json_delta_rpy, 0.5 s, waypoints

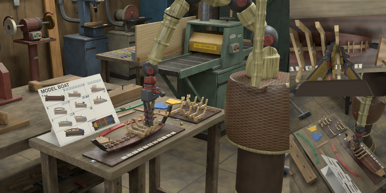R 460 360 66, 0 -1 -100, 2 -100 1, 7. Camera -837 1945 828, 62 -73 -29, -77 -64 0

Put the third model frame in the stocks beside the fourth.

{"arm": {"position": {"x": -0.2, "y": -0.5, "z": -10.4}, "rotation": {"roll": 0.1, "pitch": -0.1, "yaw": -0.1}, "grip": 0.00}}
